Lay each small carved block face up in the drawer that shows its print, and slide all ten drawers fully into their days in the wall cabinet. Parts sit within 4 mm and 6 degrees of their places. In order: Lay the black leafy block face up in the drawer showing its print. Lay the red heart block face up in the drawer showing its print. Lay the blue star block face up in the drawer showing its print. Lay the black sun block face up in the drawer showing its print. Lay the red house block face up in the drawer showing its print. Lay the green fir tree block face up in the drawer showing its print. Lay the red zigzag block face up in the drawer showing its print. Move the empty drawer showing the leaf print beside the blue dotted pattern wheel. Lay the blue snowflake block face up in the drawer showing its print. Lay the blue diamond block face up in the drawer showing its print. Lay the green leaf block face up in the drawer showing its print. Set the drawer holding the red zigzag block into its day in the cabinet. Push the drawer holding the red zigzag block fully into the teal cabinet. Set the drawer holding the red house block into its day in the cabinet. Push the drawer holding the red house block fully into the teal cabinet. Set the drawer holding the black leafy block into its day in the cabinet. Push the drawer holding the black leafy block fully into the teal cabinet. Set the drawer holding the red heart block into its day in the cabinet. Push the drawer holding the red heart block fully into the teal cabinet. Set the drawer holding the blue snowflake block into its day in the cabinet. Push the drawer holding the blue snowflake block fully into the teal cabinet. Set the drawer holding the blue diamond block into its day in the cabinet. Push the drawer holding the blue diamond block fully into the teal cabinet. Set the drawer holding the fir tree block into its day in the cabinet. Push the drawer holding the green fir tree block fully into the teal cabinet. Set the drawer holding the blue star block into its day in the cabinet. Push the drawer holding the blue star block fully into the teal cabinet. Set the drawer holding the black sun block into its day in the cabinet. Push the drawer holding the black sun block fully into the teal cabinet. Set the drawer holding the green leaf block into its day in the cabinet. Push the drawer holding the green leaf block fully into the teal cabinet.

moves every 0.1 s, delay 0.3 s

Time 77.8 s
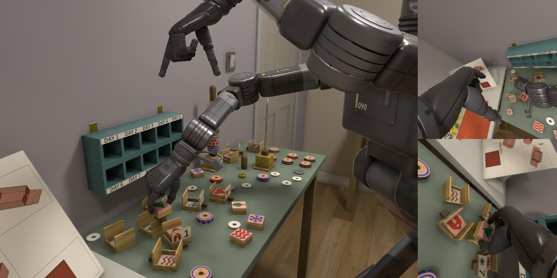C517 R462600434478595521432501426025t514520624i515573625m506545562r490542556l478542551e530529506 L489508414500600500599500515072t515512623i515394624m506457574r490460566l479461559e549497357

R501499500
hold
hold
hold
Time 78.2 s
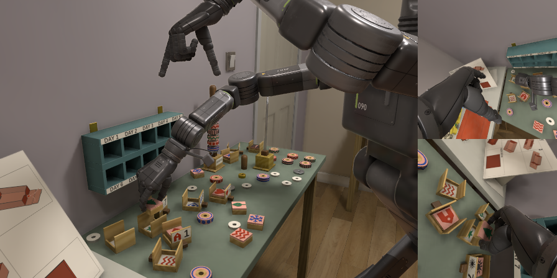C517 R459599436476595519437500422025t514520624i515573625m506545562r490542556l478542551e530529506 L489508414500600500599500515072t515512623i515394624m506457574r490460566l479461559e549497357

R502499500500499500500
R502499499
hold
R501498499
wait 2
R501501500499500499500
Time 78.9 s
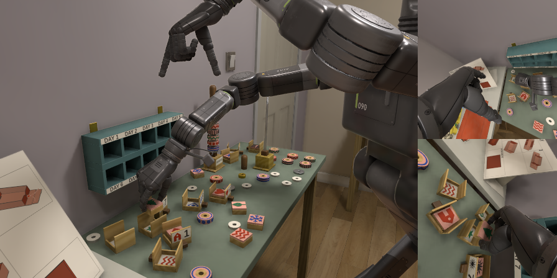C517 R459600436476595519438500422025t514520624i515573625m506545562r490542556l478542551e530530506 L489508414501600500599499515072t515512623i515394624m506457574r490460566l479461559e549497357

R500505500498500498500
R500514500
R501520500
R502523499
R501522500e502510491
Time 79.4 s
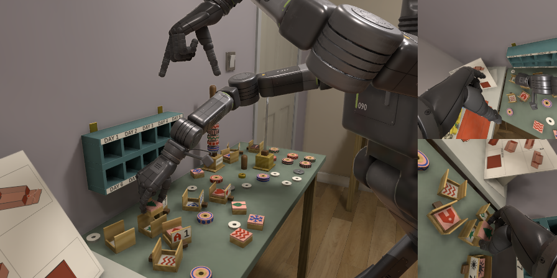C517 R459602436478596517438500422025t514520624i515573625m506545562r490542556l478542551e530531506 L489508414500600500599500515072t515512623i515394624m506457574r490460566l479461559e549497357

R501516500
R501509500
R502504499
hold
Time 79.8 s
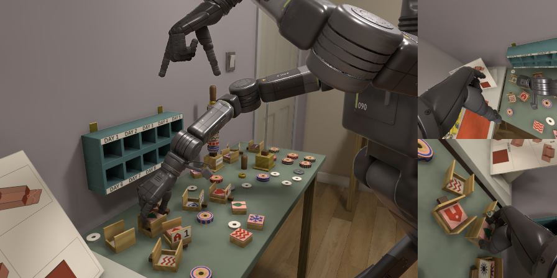C517 R459611436478596517438500422025t514520624i515573625m506545562r490542556l478542551e531535503 L489508414500600500599500515072t515512623i515394624m506457574r490460566l479461559e549497357

R501499500
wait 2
R501499500t500507499i501492499r500501500 Lt500495501i500505501
Rt500501500i500499500r500500499 Lt500489501i500510501
Rt500499500i500501500r500499500 Lt500488501i500512501
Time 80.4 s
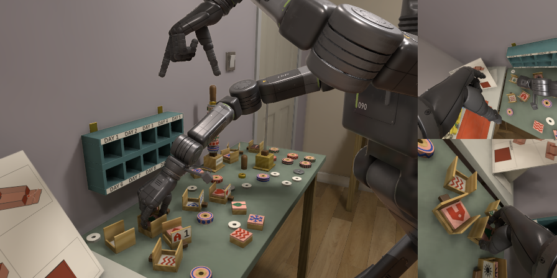C517 R459613436478596517438500422025t514520624i515574625m506545562r490542556l478542551e531536502 L489508414501600500599499515070t515511623i515396624m506457574r490460566l479461559e549497357

R501498500t500498500i500502500r500499500 Lt500487500i500513500
R501496500t500498500i500502500 Lt500488500i500513500
R501493500t500497500i500502500r500501500 L502501500t500498500i500503500
R501485500t500495500i500505500m500499504r500499502l501498502 L505511501499497500500t500489500i500511500m500500499r500500499l500499499
R503476502m500498507r500499506l501498505 L509524503498494500500t500497500i500503500m500500501r499500500l500499500e501507496
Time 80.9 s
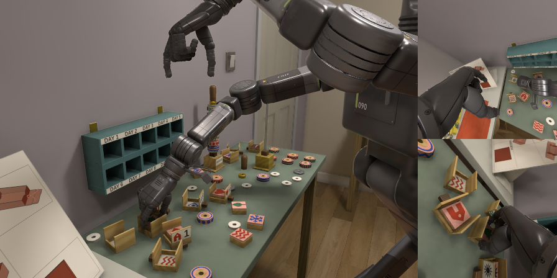C517 R459612436478596517438500422029t514517624i515576626m506545562r490541556l478542551e531536502 L489508414501600500599499515045t515495624i516413625m506457574r490460566l479461559e549497357

R509468514499501499500m500499508r500499505l500499504 L514538504496492499500t500496500i500503500m500500501r499500500
R517467528498503498500m500500507l500499503 L517547505495490499500t500495500i500505500m500499500r500499500
R522473540497504497500t501500500m500500505r500501504l500499504e509480549 L518552507495489499500t501486499i501515499m500500497r500500497l500500498e501498497
R526482545497504496500 L518552507496489498500t499500500i500501500m501500500r501500500l500501500
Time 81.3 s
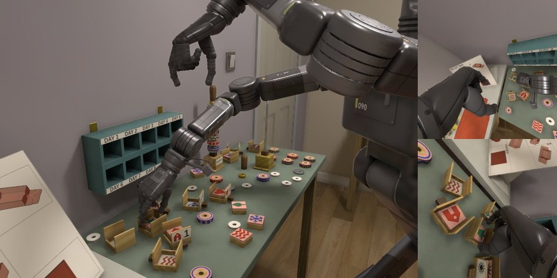C517 R460605437478596517437500422034t514513624i515581626m506543569r490540561l479540555e530532508 L492517414501600497598500521036t515489624i515419625m506457574r490460566l479460559e549500356

R528488548497504495500r500500502l500500503 L517551504496489498500t499504500i499494500m500500501r500500501
R528490547497504495500r500500502 L517554506496489497500t500507500e496497510
R527490548497504496500r500499501 L516553505495489498500t500503500e497489514
R527489548497504496500r500499501 L517550504495489498500e495502515
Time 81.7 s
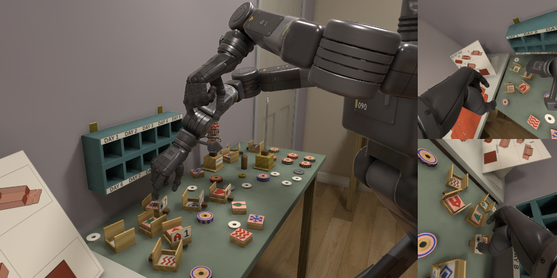C517 R470596454483598514433499426035t515513624i515581626m506543574r490541564l478539558e536526528 L499539417504600491593500536030t515485624i516423625m507457574r490460565l478461559e548503357

R529490548497504496500 L519553505496489497500e491524519
R528490547497504495500 L517552505496488497500e492529518
R528489547497504496500 L516552504496488497500e493530521
R527489547497504496500 L517552504496489497500e495532520
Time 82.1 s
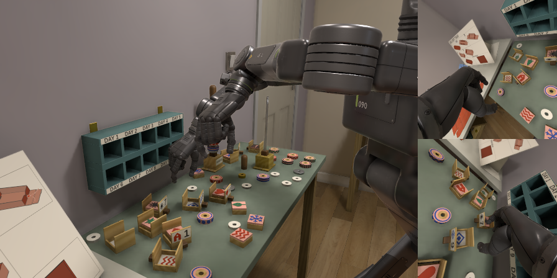C517 R482593473489599510429499430035t515513624i515581626m506543574r490540566l478539559e548523547 L506561419509599485587500550035t515488624i515419625m506456574r490460566l478461559e546504363

R528490547496504496500 L517553504496489497500e496534522
R528490547496504496500 L517552505496489497500e498534523
R528490547497504496500 L517552505497489497500
R526490545497504496500 L516549504497490497500e504540519
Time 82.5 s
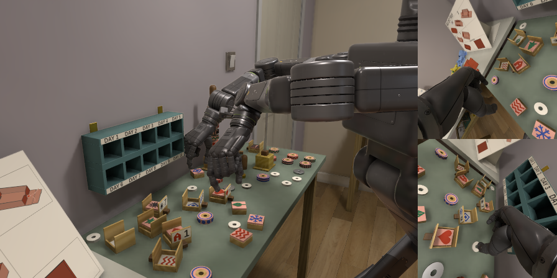C517 R493589493494600505425499434035t515513624i515581626m506543574r490540566l478539559e564519562 L512582420516597481577500564035t515488624i515419625m506456574r490460566l478461559e544517371

R520492534497503497500 L513538502498492498500e506539513
R514494522 L508524501499495499500e507532508
R507496509 L504511500499497500500e505520504
R503498502500500499500 Le503512503
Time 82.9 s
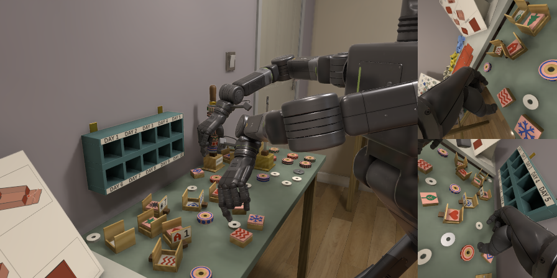C517 R503585510499600501422500438035t515513624i515581626m506543574r490540566l478539559e582516571 L518602422522595480568500574035t515488624i515419625m506456574r490460566l478461559e546532378

L501500500500500500500
hold
hold
hold
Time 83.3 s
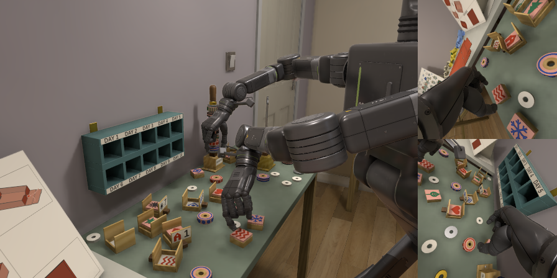C517 R505585513500600500421500438035t515513624i515581626m506543574r490540566l478539559e585516571 L519605423523595479566500575035t515488624i515419625m506456574r490460566l478461559e547538379

hold
hold
R500499499 L501498498
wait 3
L501508499
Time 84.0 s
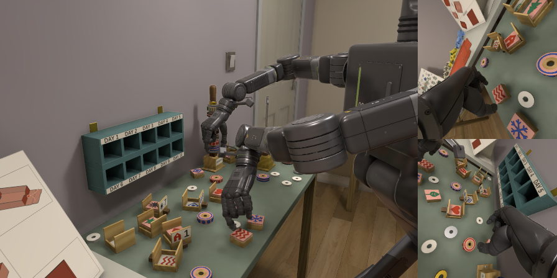C517 R505585513500600500421500438035t515513624i515581626m506543574r490540566l478539559e584516571 L519604422523595479566500575035t515488624i515419625m506456574r490460566l478461559e547538378

L501517498
L501523498e506518504
L501522499e508522504
L501518500e508520503
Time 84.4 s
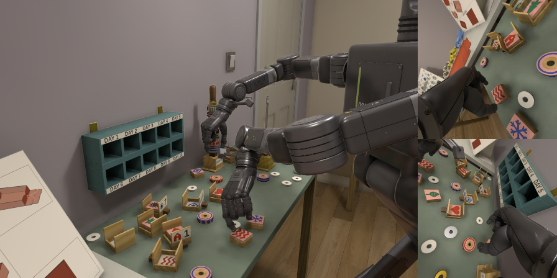C517 R505585513500600500421500438035t515513624i515581626m506543574r490540566l478539559e584516571 L519608422523595479566500575035t515488624i515419625m506456574r490460566l478461559e548540379

L501512500e506514503
Le503507501
L501501499
hold
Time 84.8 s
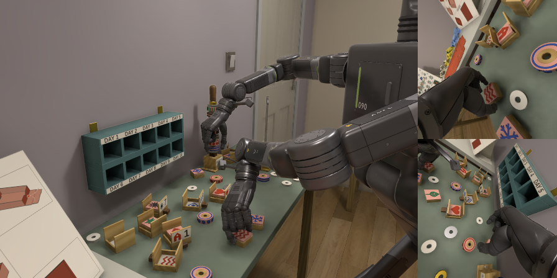C517 R505585513500600500421500438035t515513624i515581626m506543574r490540566l478539559e584516571 L519615422523595479566500575035t515488624i515419625m506456574r490460566l478461559e551547380

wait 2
Lt500494500i500505500
hold
Lt500494500i500505500
Lt500496500i500505500
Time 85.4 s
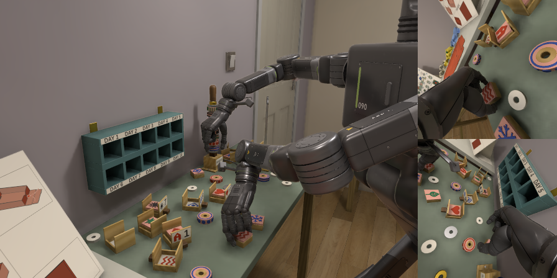C517 R505585513500600500421500438035t515513624i515581626m506543574r490540566l478539559e584516571 L519616422523595479566500575035t515488624i515419625m506456574r490460566l478461559e551548379

Lt500496500i500505500
Lt500501500i500501500
Lt501495499i501505499m500500499r500500499
Lt501489498i501510498m500500497r500500497l501499498
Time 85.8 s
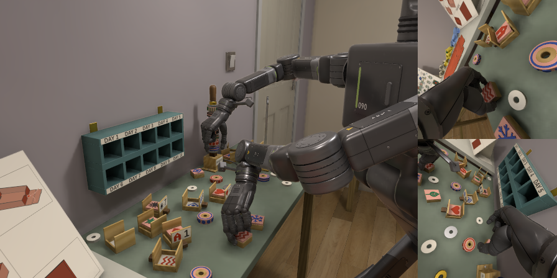C517 R505585513500600500421500438035t515513624i515581626m506543574r490540566l478539559e584516571 L519616422523595479566500575027t515482625i515425625m506456574r490460566l478461559e551548379

Lt501485497i501513497
Lm500500497r500500497l501499497
L501492499t501485497i502514497m500500497r500500497
L501478499m500500497l501500498e493482498
L498466499500503500500m500500497r500500497l500500498e488467495
L495462497500509500500m500500497l500500498e487459493
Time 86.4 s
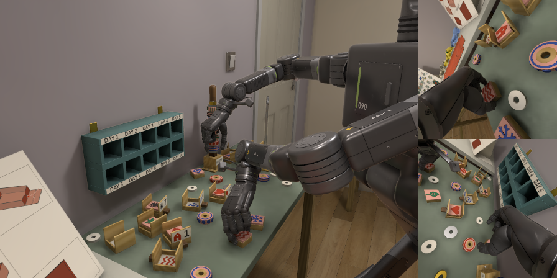C517 R505585513500600500421500438035t515513624i515581626m506543574r490540566l478539559e584516571 L519616422523595479566500575024t515480624i515426625m506456571r490460563l479460557e551548379

L493470495500514499500e491467489
L491482494500518499500m500500497r500499497l500499498e495477488
L490494494500520500500e498486487
L489498494500520500500
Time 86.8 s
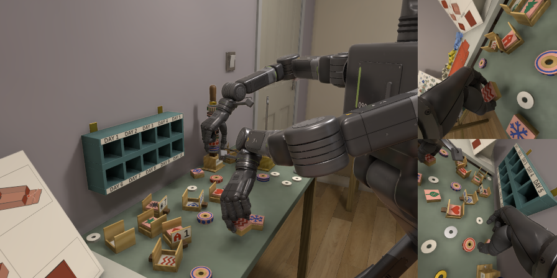C517 R505585513500600500421500438035t515513624i515581626m506543574r490540566l478539559e584516571 L518603422521595478572500570024t515480624i516426625m506456567r490460560l479460554e546534376

L489498494500520500500m500499498r500499498l500499498
L489498494500520500500e503496483
L490498494501520500500e503496482
L490499493501520500500
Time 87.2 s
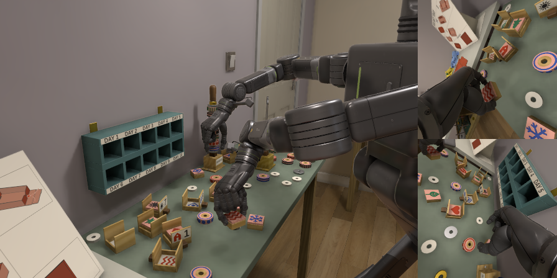C517 R505585513500600500421500438035t515513624i515581626m506543574r490540566l478539559e584516571 L513601419515595473588500548024t515480624i516426625m506456564r490459557l478459552e546529370

L489499493500521501500
L490499494500521501500
L490499494501520500500
L490498493501519500500
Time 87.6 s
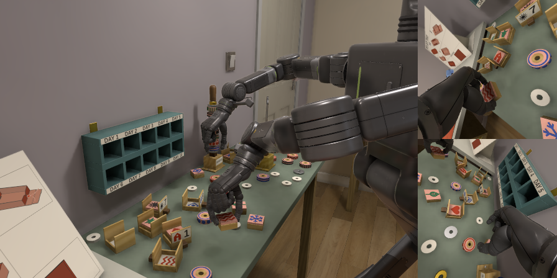C517 R505585513500600500421500438035t515513624i515581626m506543574r490540566l478539559e584516571 L508601417507595470598499521024t515480624i516426625m506455563r490458556l478458551e547527363

L489498493500520500500e505490483
L490499493500520500500e505489484
L490498493500520501500
L490498493501520501500
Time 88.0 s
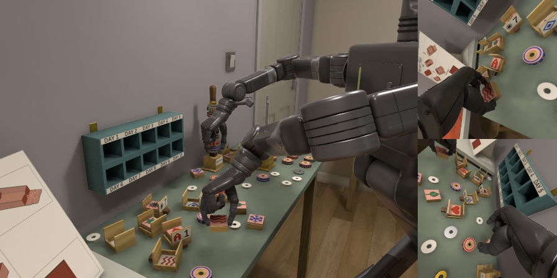C517 R505585513500600500421500438035t515513624i515581626m506543574r490540566l478539559e584516571 L503600415498595469600499493024t515480624i516426625m506455563r490458556l478458551e549524355

L490498493501520500500
L489499493500520500500
L489499493500520500500
L490499493501520500500e505490489
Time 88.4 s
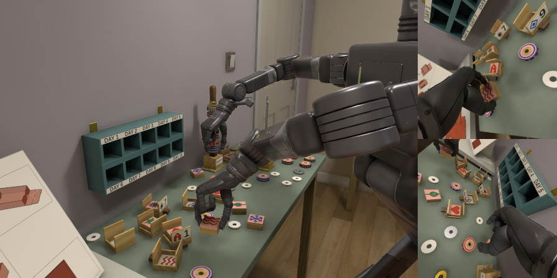C517 R505585513500600500421500438035t515513624i515581626m506543574r490540566l478539559e584516571 L498600412489595471594500465024t515480624i516426625m506455563r490458556l478458551e551521348

L490498492501520500500e504487491
L489498492500520501500e502487495
L490499493500520500500
L490499493500520500500
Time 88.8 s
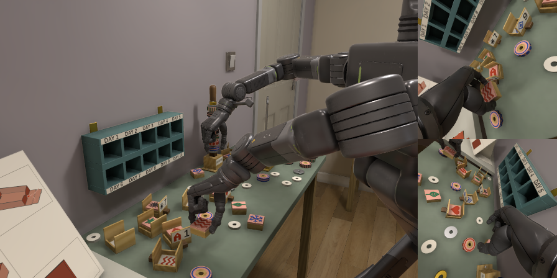C517 R505585513500600500421500438035t515513624i515581626m506543574r490540566l478539559e584516571 L493600410482595475580499440024t515480624i516426625m506455563r490458556l478458551e553517344

L490498493501519500500e499484503
L491498494501517500500e498488505
L493498494500515500500e497491506
L492498494500514501500e498499503
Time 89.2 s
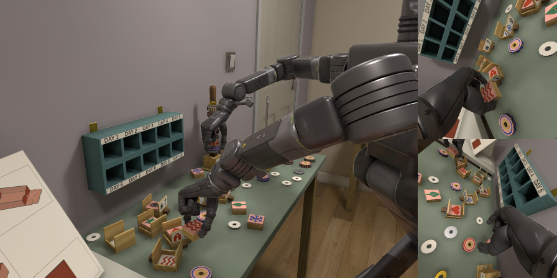C517 R505585513500600500421500438035t515513624i515581626m506543574r490540566l478539559e584516571 L488600407476595481561499420024t515480624i516426625m506455563r490458556l478458551e553511344

L492499495500513501500e503516493
L493498496500513500500e508529486
L494499494500514500500e509538486
L491498493500517500500e507537493
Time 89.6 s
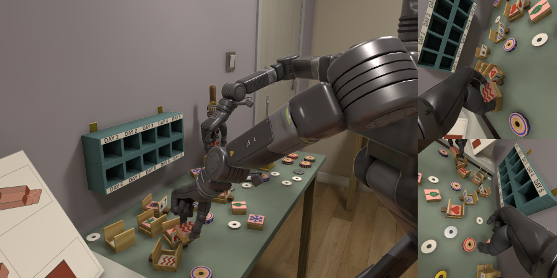C517 R505585513500600500421500438035t515513624i515581626m506543574r490540566l478539559e584516571 L485600406472595486543500410024t515480624i516426625m506455563r490458556l478458551e553511344

L490499491500520500500e503534501
L489499492500521500500
L488499493500521501500
L488499493500521501500
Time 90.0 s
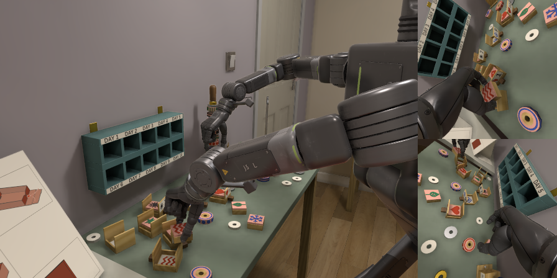C517 R505585512500600500421500438035t515513624i515581626m506543574r490540566l478539559e584516571 L481600404471595493524500403024t515480624i516426625m506455563r490458556l478458551e556525341

L490499493500518501500
L494499495500513500500
L497499497500508500500
hold
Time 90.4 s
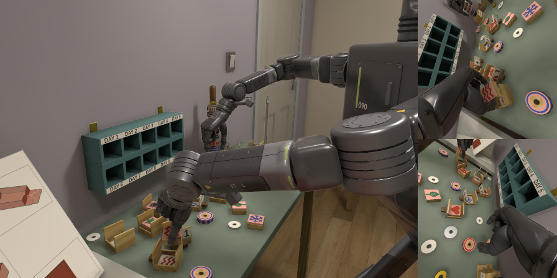C517 R505585513500600500421500438035t515513624i515581626m506543574r490540566l478539559e584516571 L476600402470595502495500400024t515480624i516426625m506455563r490458556l478458551e554533348

hold
L501498499
hold
hold
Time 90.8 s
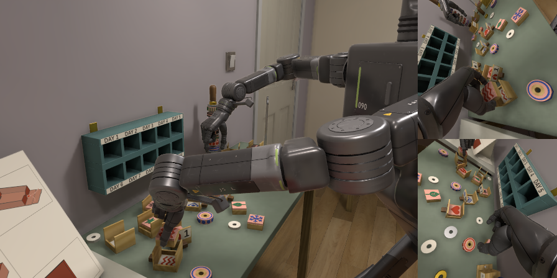C517 R505585513500600500421500438035t515513624i515581626m506543574r490540566l478539559e584516571 L474600401470595505485500401024t515480624i516426625m506455563r490458556l478458551e552534352

hold
L500502500500501500500
L500506500
L501514500
L501520499
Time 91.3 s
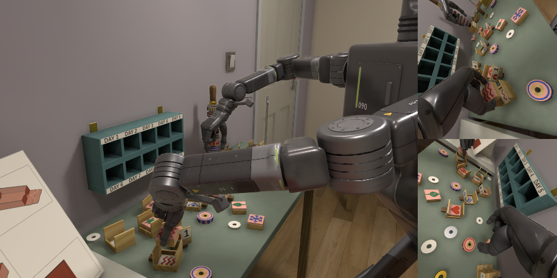C517 R505585513500600500421500438035t515513624i515581626m506543574r490540566l478539559e584516571 L474600401470595505485500401024t515480624i516426625m506455563r490458556l478458551e552534352

L501524499
L501522499
L501516499
L501510500
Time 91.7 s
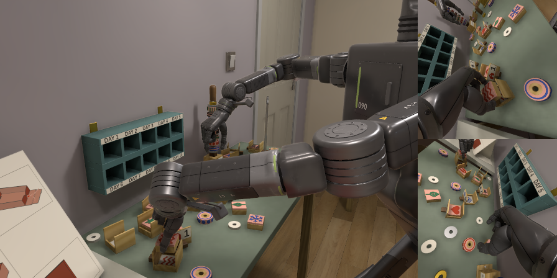C517 R505585513500600500421500438035t515513624i515581626m506543574r490540566l478539559e584516571 L474606401470595505484500401024t515480624i516426625m506455563r490458556l478458551e552538356

hold
hold
L501499499
hold
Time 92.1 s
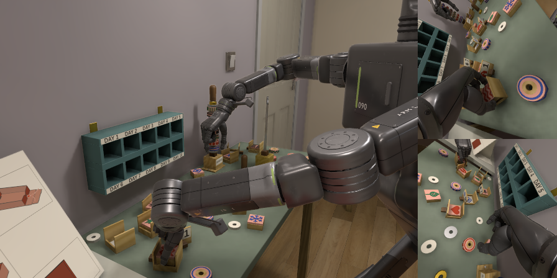C517 R505585513500600500421500438035t515513624i515581626m506543574r490540566l478539559e584516571 L474613401470595505484500401024t515480624i516426625m506455563r490458556l478458551e552541359

hold
Lt501493499i500507499
L501500499t500501500i500501500
Li500499500
L501499500t500501500i501498500
L501497500t500501500i500497500
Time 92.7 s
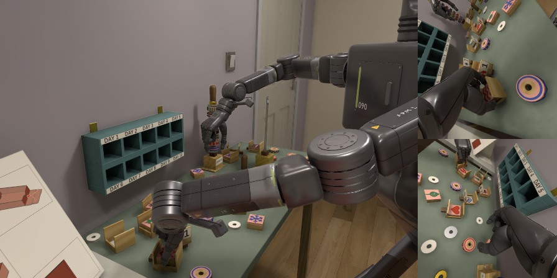C517 R505585513500600500421500438035t515513624i515581626m506543574r490540566l478539559e584516571 L474613401470595505484500401025t516481624i515426625m506455563r490458556l478458551e552542359

R501496499 L501494500t500502500i500497500
R501486497 L500484499t500505500i500495500m500501504r500500503l500501503e499488493
R502472495 L502474496500499500500m500500506r500501503e500482483
R503458493 L511469483500495499500m500500506r500502507l501502506e510478462
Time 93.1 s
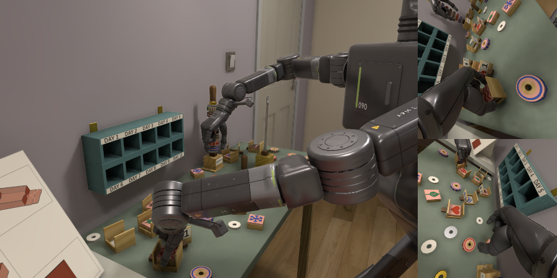C517 R505585513500600500421500438035t515513624i515581626m506543574r490540566l478539559e584516571 L474613401470595505484500401028t515483624i516424625m506455563r490458556l478458551e552541358

R503449492 L522471469500490498500m500500506r500501505l500501504e521478445
R503445490 L530479458500485498500m500501505l500500503e530480440
R502445491 L534489455501483498500m500501504r500500502l500500502e534483445
R502445491 L535494454501483497500r500500502
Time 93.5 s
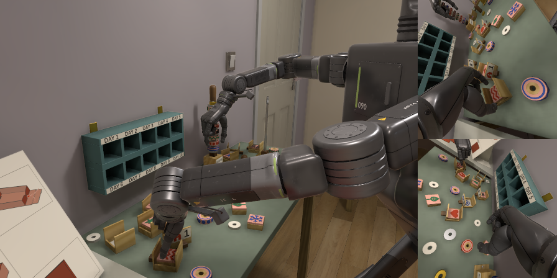C517 R505573511500600500421500438035t515513624i515581626m506543574r490540566l478539559e586514572 L476603397471596503489500401035t515487624i516419625m506455569r490460561l478460555e556533344

R502446492 L534495455501483497500m500500501r500500502
R502445492 L534495454501483497500r500500502l501500501
R502444492 L535495453501483497500
R502444491 L534495452501483497500e542485470
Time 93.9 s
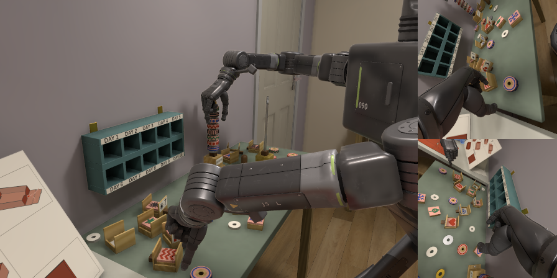C517 R506551507500600500421500438035t515513624i515581626m506543574r490540566l478539559e584512571 L489599378474596497512500401035t515487624i516419625m506457574r490460564l478460558e570527324

R502447491 L534496452501483498500l500501501
R502459493 L533496453501483498500
R502473496 L534496453501483497500
R501487498 L533495453501483497500
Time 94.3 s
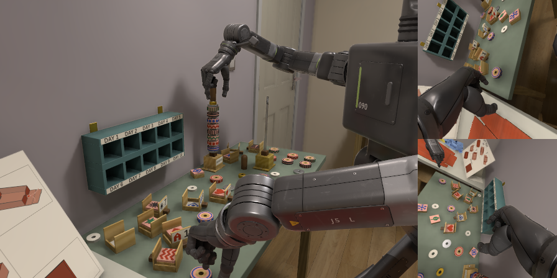C517 R506529504500600500421500438035t515513624i515581626m506543574r490540566l478539559e577507568 L503597359479597492536501407035t515487624i516419625m506456574r490460566l479460559e588521310

L534495453501483497500
L533496453502483498500
L532496455502483498500
L525497465501487498500
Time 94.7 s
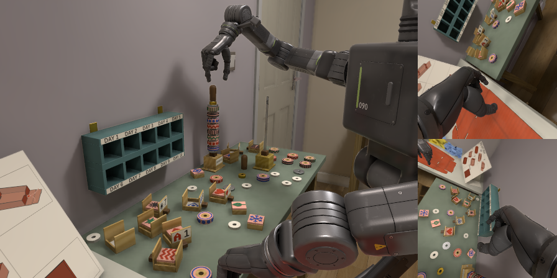C517 R506520503500600500421500438035t515513624i515581626m506543574r490540566l478539559e574505567 L516596340484598489557500418035t515488624i516419625m506456574r490460566l479461560e606519303

L516497477501492499500
L507498489500496499500
hold
hold
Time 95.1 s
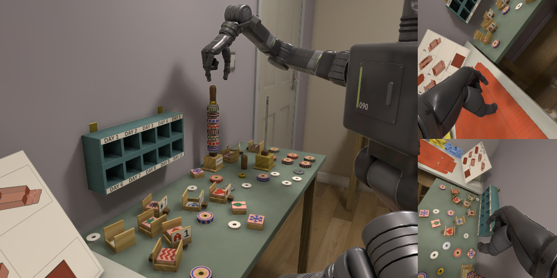C517 R507519502500600500421500438035t515513624i515581626m506543574r490540566l478539559e574505567 L528595324489599489573501431035t515488624i516419625m506456574r490460566l479461560e620517301

hold
hold
hold
R500499501
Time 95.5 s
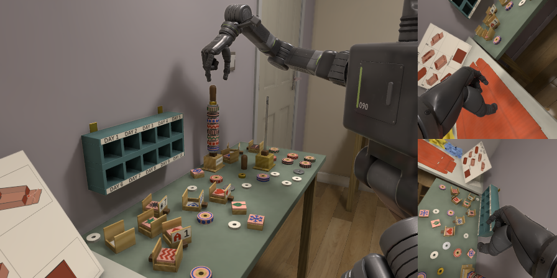C517 R506520503500600500421500438035t515513624i515581626m506543574r490540566l478539559e574505567 L529594322490599489574500433035t515488624i516419625m506456574r490460566l479461560e621517301

L500500501
R499500502
L500500501
hold
R500499500
hold
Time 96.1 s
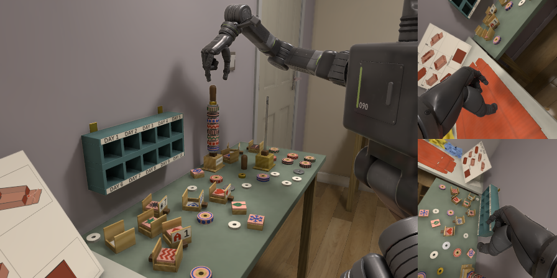C517 R506520503500600500421500438035t515513624i515581626m506543574r490540566l478539559e575505567 L529594322490599489574500433035t515488624i516419625m506456574r490460566l479461560e621517301

B500500498
B500498491
B499496482
B499493472
B498491463
B498490454
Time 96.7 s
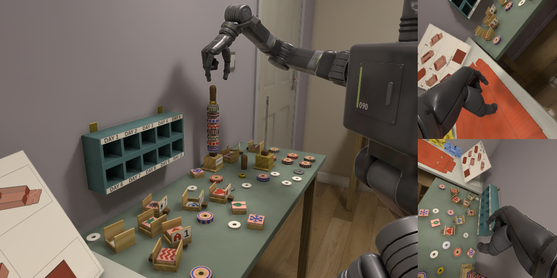C517 R507520505500600500420500440035t515513624i515581626m506543574r490540566l478539559e578505569 L527595324489599489573500432035t515488624i516419625m506456574r490460566l479461560e617517302

B497488447
B497486441
L500499501 B496485435
B496484429
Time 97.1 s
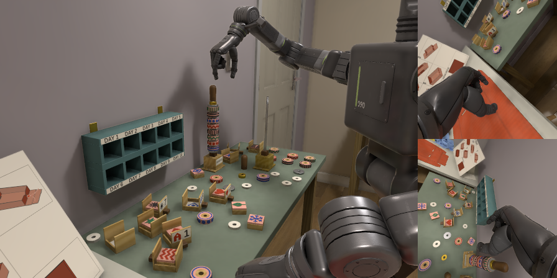C517 R517520523500600500414500450035t515513624i515581626m506543574r490540566l478539559e596505578 L514595341488599490564500423035t515488624i516419625m506456574r490460566l479461560e599517308

B496483425
B496483422
B495482419
B495482420
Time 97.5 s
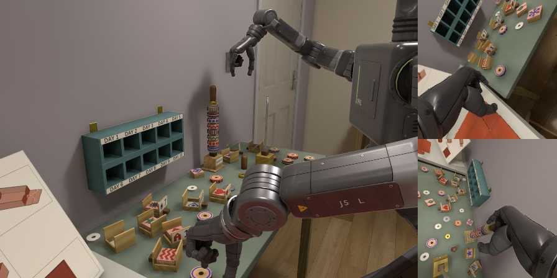C517 R537520549500600500405500468035t515513624i515581626m506543574r490540566l478539559e627505588 L497595372486599493547500412035t515488624i516419625m506456574r490460566l479461560e573517323

B495482421
B496483422
B496483425
B496484429
